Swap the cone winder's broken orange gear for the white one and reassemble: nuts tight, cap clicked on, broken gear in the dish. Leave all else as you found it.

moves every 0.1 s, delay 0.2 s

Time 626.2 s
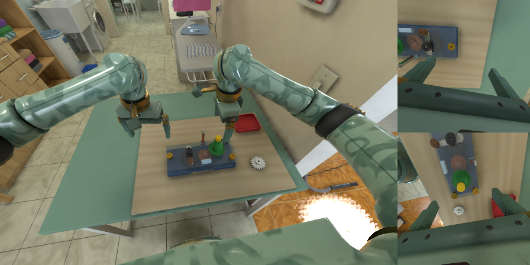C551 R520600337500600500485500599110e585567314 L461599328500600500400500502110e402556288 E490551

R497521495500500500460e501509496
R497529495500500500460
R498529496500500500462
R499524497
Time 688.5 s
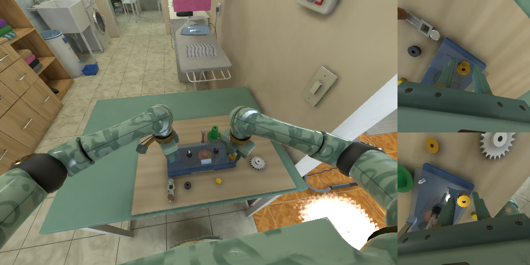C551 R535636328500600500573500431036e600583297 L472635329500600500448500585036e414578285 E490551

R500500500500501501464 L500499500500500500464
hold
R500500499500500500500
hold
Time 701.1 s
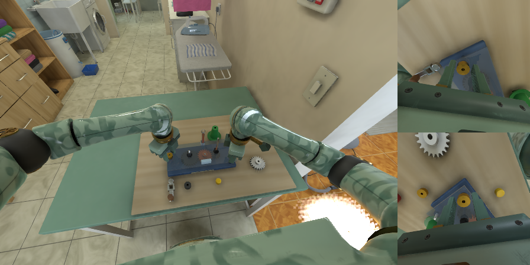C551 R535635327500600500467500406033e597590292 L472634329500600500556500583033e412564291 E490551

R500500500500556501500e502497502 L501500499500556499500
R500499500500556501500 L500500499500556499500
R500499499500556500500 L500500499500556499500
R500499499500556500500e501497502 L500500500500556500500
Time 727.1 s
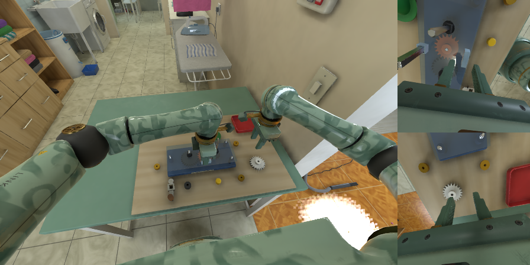C551 R558624338500600500484500599038e612577290 L506628323500600500517500401036e440567296 E490551

L500508499
L500515498500501500500
L500517498
L500514499501500500500
L500508499
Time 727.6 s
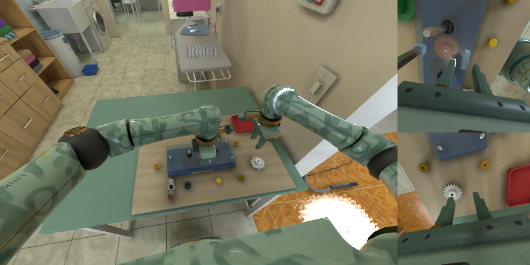C551 R558625338500600500484500599038e612577290 L506632322500600500516500401036e441570295 E490551

hold
hold
L500500500500500500464
hold
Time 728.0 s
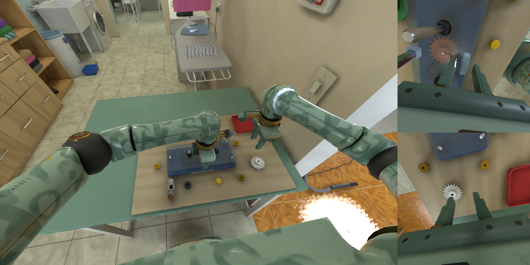C551 R558625338500600500484500599038e612577290 L507635322500600500516500401036e441571295 E490551

hold
hold
L500498499
L500492499
L500483500
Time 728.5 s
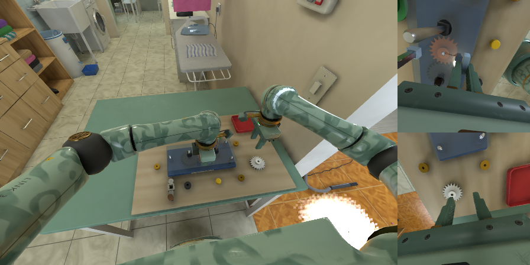C551 R558625338500600500484500599038e612577290 L507635322500600500517500401011e441571294 E490551

L500474500
L500467500
L500457500
L499451500
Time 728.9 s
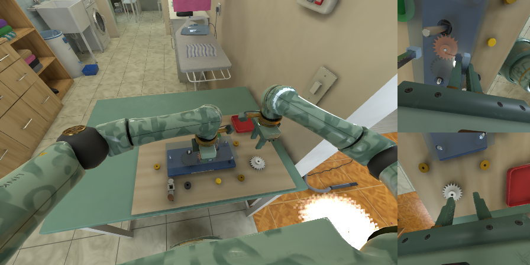C551 R558625338500600500484500599038e612577290 L507625322500600500517500401011e440566297 E490551

L493455500
R498500499 L484463500
R487500498 L469476501e470489499
R473500497 L454487501e458497494
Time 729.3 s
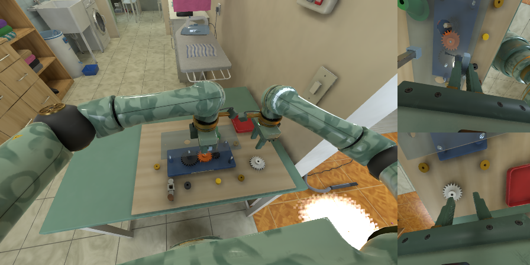C551 R558625338500600500484500599038e612577290 L503608322500600500517500401011e435554300 E490551

R459500496 L447496500
R451500496 L445499500500500500500
R448502496 L446501500
R448504496e460511519 L446502500
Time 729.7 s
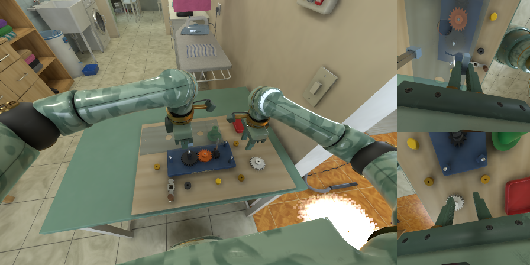C551 R543625336500600500484500599038e603580297 L484605322500600500516500401011e417553296 E490551

R449505496e458512515 L447503500
R449508495 L450504500
R451512495 L461503500500500500500
R457516496 L473502500
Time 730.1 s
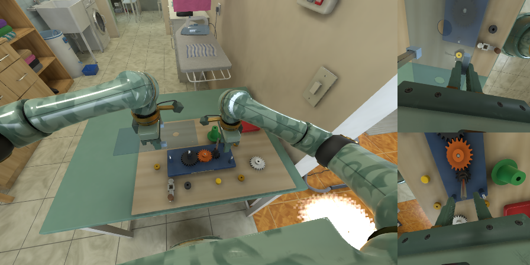C551 R521628335501600500484500599038e585585304 L462606322500600500516500401011e400555287 E490551

R470518497500501501500 L486500500
R484518498
R495512499500500501500
hold
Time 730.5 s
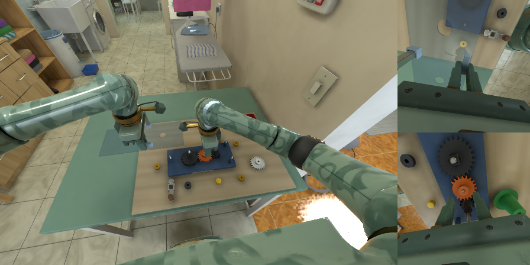C551 R508635334501600500485500599038e573589304 L455607322500600500516500401011e395555283 E490551

R500500500 L500499500
hold
R500500499
R501506499
R501512500
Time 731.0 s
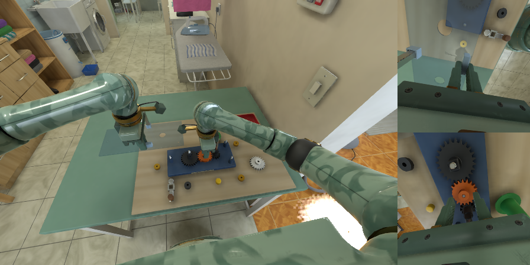C551 R507636334500600500485500599038e573590304 L455607323500600500516500401011e395555283 E490551

R500514500
R500511500e497508494
R501506500
R501502499
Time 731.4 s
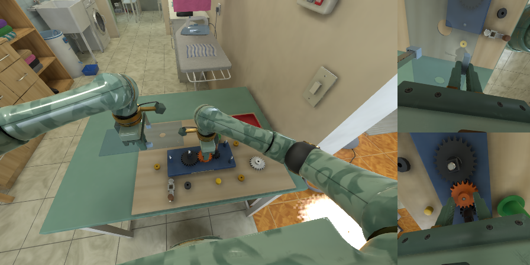C551 R507641334500600500485500599038e572592302 L455607323500600500516500401011e395555283 E490551

hold
hold
R500500500500500500462
hold
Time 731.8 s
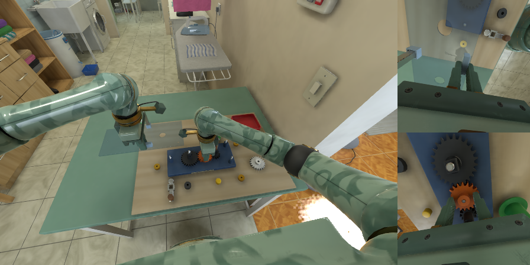C551 R508642334500600500485500599038e572593301 L455607323500600500516500401011e394555283 E490551

hold
hold
R500497499
R500487499
R500474500
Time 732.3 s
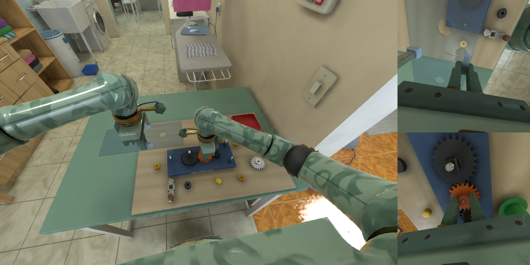C551 R508642334500600500485500599023e572593301 L455607323500600500516500401011e394555283 E490551

R500460500
R501451502
R506454513
R511466527e502477515
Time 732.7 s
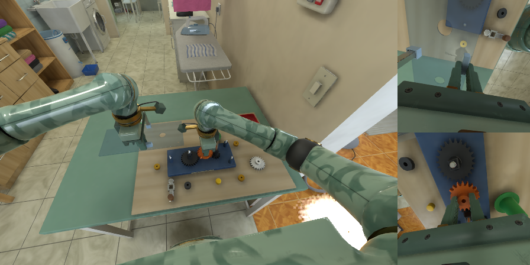C551 R507630334500600500485500599023e574585307 L455607323500600500516500401011e394555283 E490551

R516485540e497490507
R518502547
R520510551
R521512551502500500500
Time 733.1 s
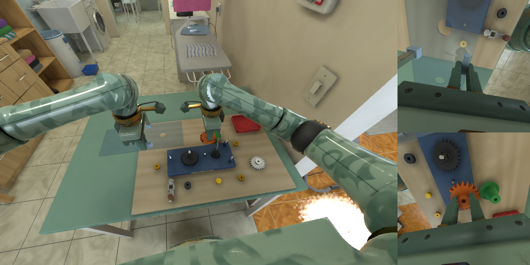C551 R511618344500600499485501599023e574579311 L455607322500600500516500401011e394555283 E490551

R526512549503500500500
R532512544504500499500
R540512534
R548512524503500500500
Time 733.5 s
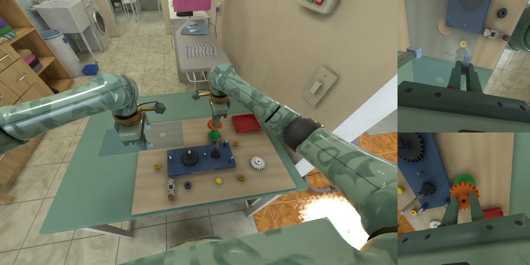C551 R521623365500600499485501599023e569578312 L455607322500600500516500401011e395555283 E490551

R553512518503500500500
R555513515503500500500
R553513513
R550512513502500499500
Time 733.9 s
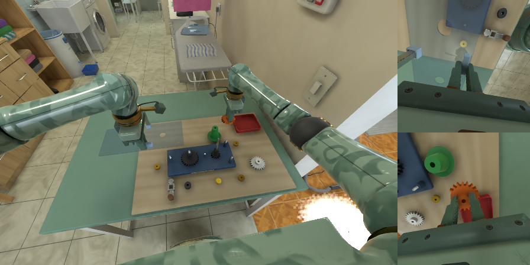C551 R542629377500600503485497599023e577577311 L455607323500600500516500401011e394555283 E490551

R538513510503500499500
R524514506
R511509502
hold
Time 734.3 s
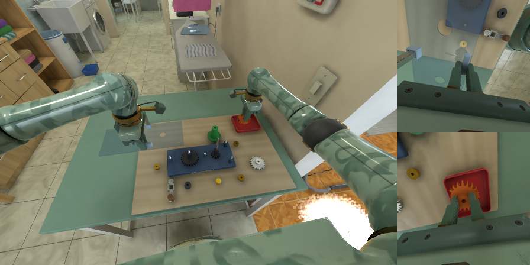C551 R560635382500600506484494599023e583577310 L455607322500600500516500401011e394555283 E490551

hold
hold
R501508499
R502516499
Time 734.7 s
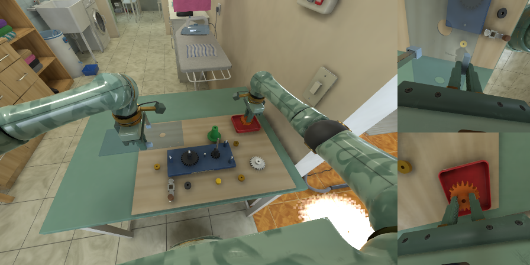C551 R562637383500600507484494599023e583577310 L455607323500600500516500401011e394555283 E490551

R501519499
R500515500
R500511500
R500508500
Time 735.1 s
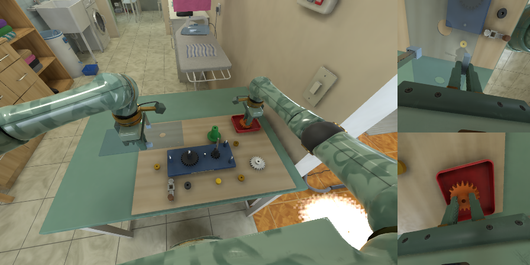C551 R562643382500600506484494599023e581578309 L455607322500600500516500401011e394555283 E490551

R500504499
hold
hold
hold
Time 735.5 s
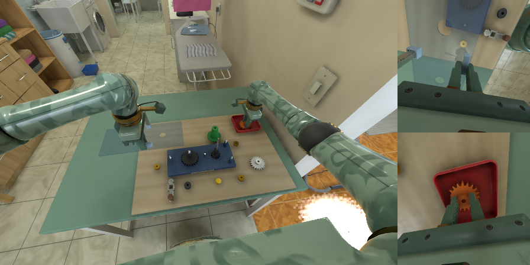C551 R562646382500600507484494599023e580579309 L455607323500600500516500401011e394555283 E490551

R500500500500500500515
hold
hold
hold
R501493497
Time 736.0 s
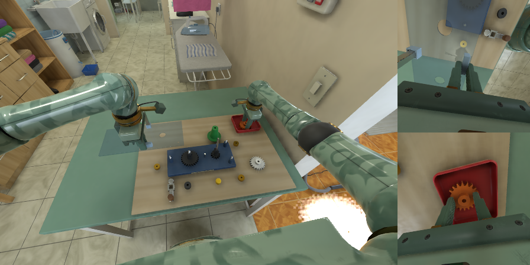C551 R562646383501600507484494599038e580579310 L455607323500600500516500401011e394555283 E490551

R501482492
R502479479499500500500
R503484461498500500500
R504492447498500500500
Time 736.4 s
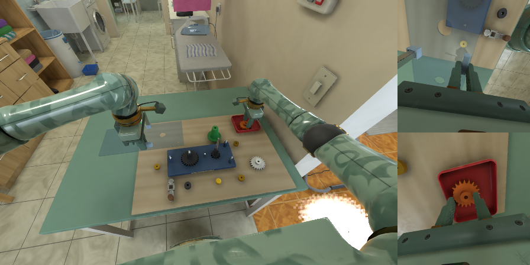C551 R562641379500600506485494599038e586580307 L455607322500600500516500401011e395555283 E490551

R504497442498500500500
R503501441497500501500
R503503441
R504505441497500500500
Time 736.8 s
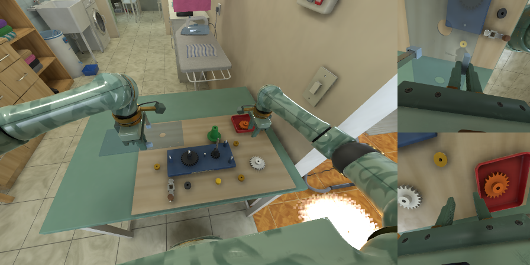C551 R564639360501600505485495599038e599584297 L455607323500600500516500401011e394555283 E490551

R504505443497500500500
R503505450497500500500
R502504461497500500500
R501502475
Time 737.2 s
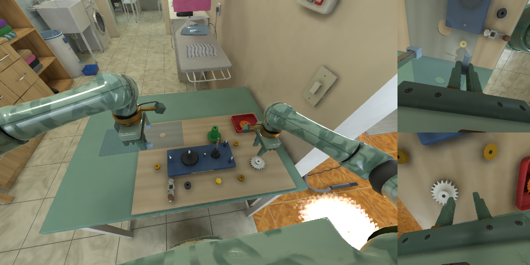C551 R565640337501600503485498599038e613582284 L455607323500600500516500401011e394555283 E490551

R500501488
hold
hold
hold
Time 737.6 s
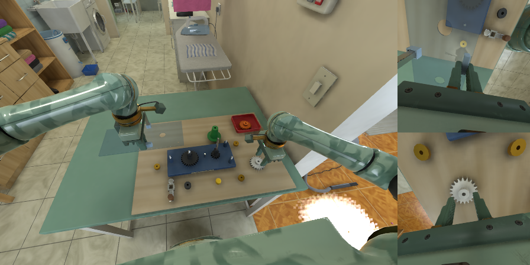C551 R566641328501600501485499599038e619580278 L455607323500600500516500401011e394555283 E490551

R499506500
R498513500
R499515499
R500512499
R500506499500500501500
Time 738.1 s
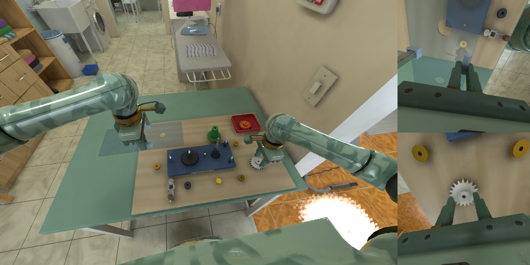C551 R565645328501600500485500599038e617582278 L455607323500600500516500401011e394555283 E490551

R500502500
R500499500500500500500
hold
R500499500
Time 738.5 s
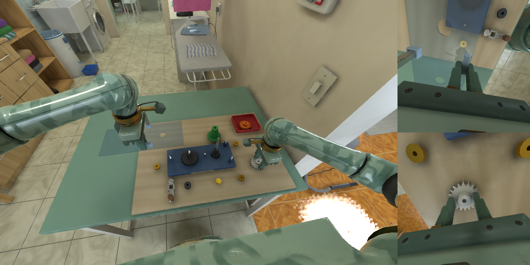C551 R565647328500600500485500599038e617583278 L455607323500600500516500401011e394555283 E490551

R500500500500500500462
hold
hold
hold
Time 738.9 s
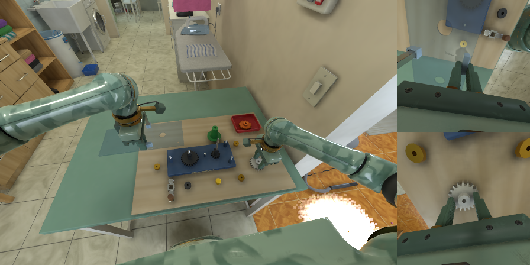C551 R565647328500600500485500599023e617583278 L455607323500600500516500401011e394555283 E490551

R500497499
R496485498
R491472498
R480463496
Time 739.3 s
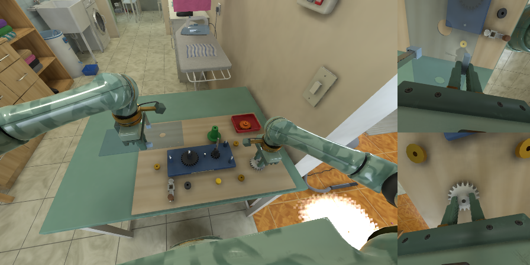C551 R565645328500600500485500599022e617582278 L455607322500600500516500401011e394555283 E490551

R469460493
R461461492e482498526
R457464492
R455465494
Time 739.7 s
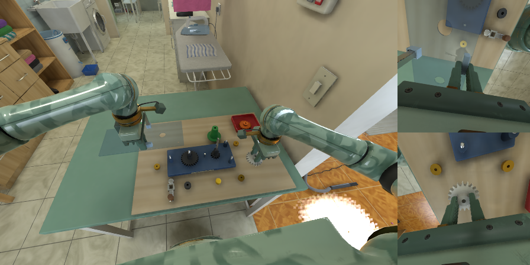C551 R555631326500600500485500599022e616579283 L455607323500600500516500401011e394555283 E490551

R455465497
R456465502
R456465506
R457466510
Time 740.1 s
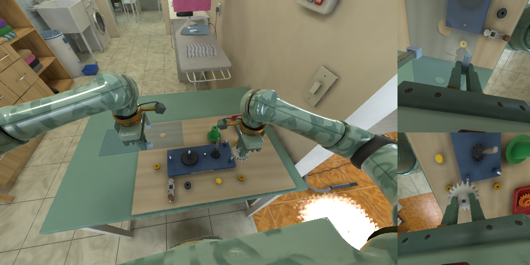C551 R535615325501600500485500599022e601575302 L455607323500600500516500401011e395555283 E490551

R458469513500500501500e460482528
R460485515
R463506514
R472529511
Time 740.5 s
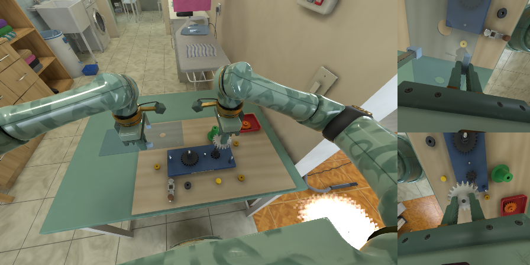C551 R517604330500600499484501599022e585567314 L455607323500600500516500401011e395555283 E490551

R482546507
R491554504e486545478
R496553502e490543475
R500544500
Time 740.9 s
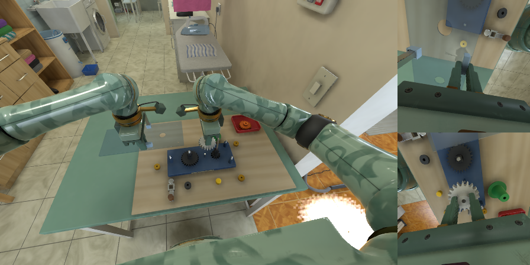C551 R508617333500600499484501599022e576575313 L455607323500600500516500401011e395555283 E490551

R501532500
R501517499
R501506499
hold
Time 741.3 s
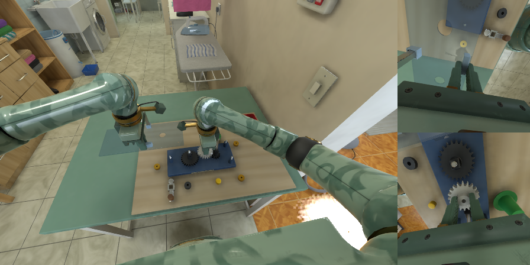C551 R507634334500600500484500599022e573589304 L455607323500600500516500401011e394555283 E490551

hold
hold
R500502499
R500504499
R500505500
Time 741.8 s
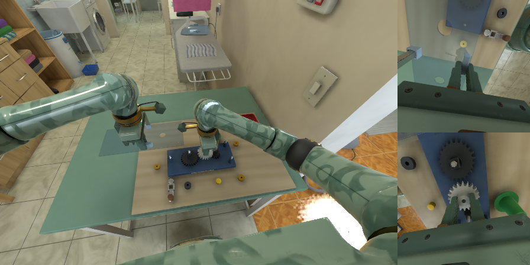C551 R508634334500600500484500599022e573590304 L455607323500600500516500401011e395555283 E490551

R500505500
R500506500
R500505499
R500505499
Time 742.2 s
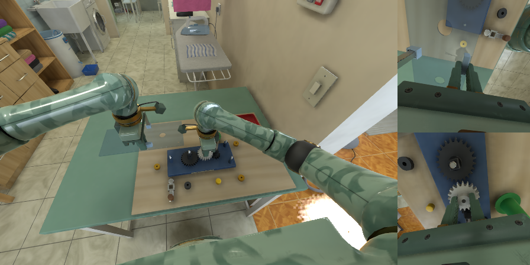C551 R508637334500600500484500599022e572591303 L455607323500600500516500401011e395555283 E490551

R500505500
R500505500
R500505499
R501505499
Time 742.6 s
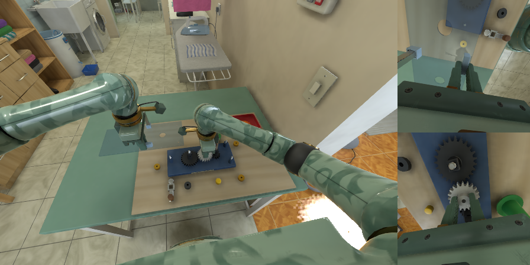C551 R507639334500600500484500599022e572592302 L455607323500600500516500401011e395555283 E490551

R501505499
R500505500
R500505500
R500503499
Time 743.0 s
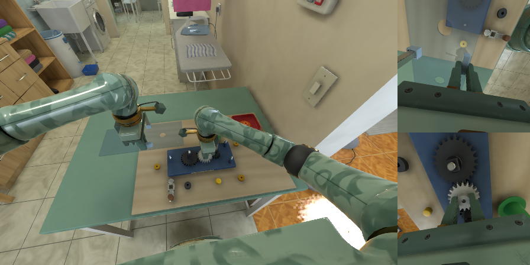C551 R508641334500600500484500599022e572593301 L455607323500600500516500401011e395555283 E490551

hold
hold
R500499500
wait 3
R500500500500500500515
hold
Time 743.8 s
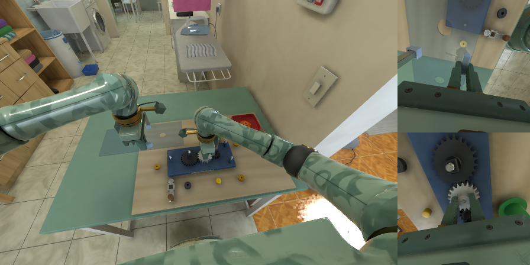C551 R507642334500600500484500599023e572593301 L455607323500600500516500401011e395555283 E490551

hold
R500499499
R501494499
R503483499
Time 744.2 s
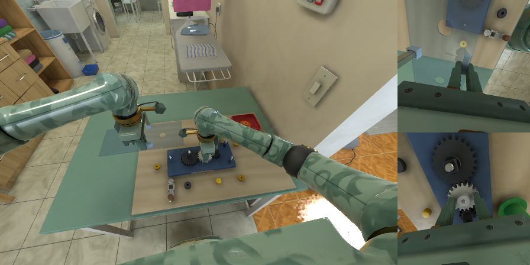C551 R507642334500600500484500599038e572593301 L455607323500600500516500401011e395555283 E490551

R511473500 L505498499
R526469501 L519497499
R541472502 L534495499
R552479503 L547494500
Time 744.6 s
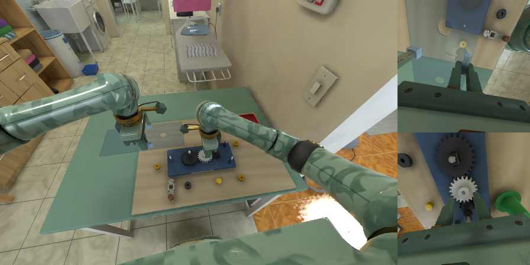C551 R513633334500600500484500599038e578588304 L458607322500600500516500401011e397555285 E490551

R556486504e545489488 L553494499
R557491504e543491483 L555495499
R556494503e541490480 L555496499501500500500
R555496503e539489479 L555497499
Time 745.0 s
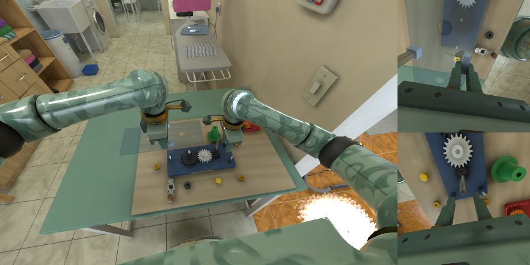C551 R534626336500600500484500599038e596583299 L478605322500600499516500401011e412552294 E490551

R551497503e533489480 L554500498
R540498503500500499500 L550506498
R526499502 L540514499
R512500500 L522525499
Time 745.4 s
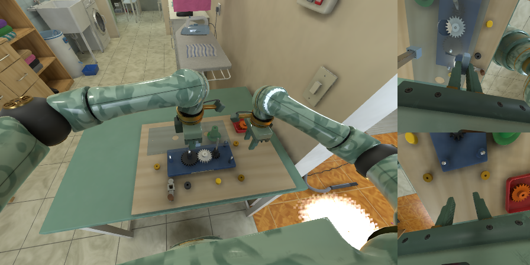C551 R553625337499600500485500599038e608580293 L498605322499600500516500401011e427552299 E490551

L507534500
L500538500e503530492
L499537500
L499531499
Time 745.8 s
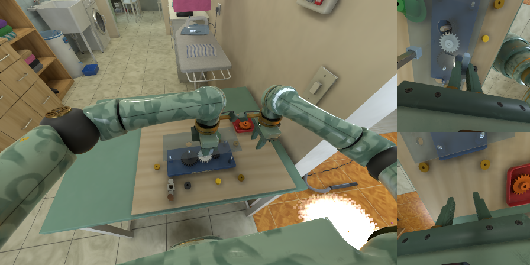C551 R558625338500600500485500599038e612578290 L507616322500600500516500401011e439558299 E490551

L498522499
L499511499
L499503500
hold
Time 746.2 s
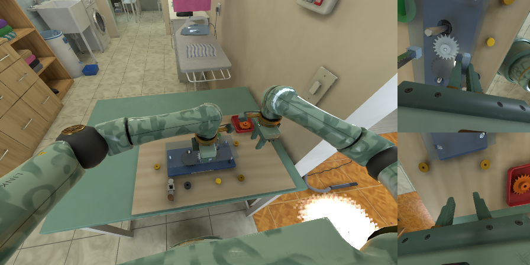C551 R558625338500600500485500599038e612578290 L507628322500600500516500401011e440568296 E490551

hold
hold
L500501500
L500504500
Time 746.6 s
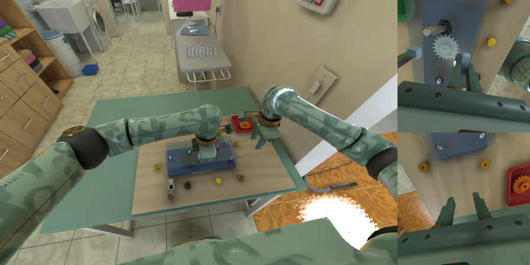C551 R558625338500600500485500599038e612578290 L507629322500600500516500401011e440568296 E490551

L500505500
L500504500
L500504500
L500504499
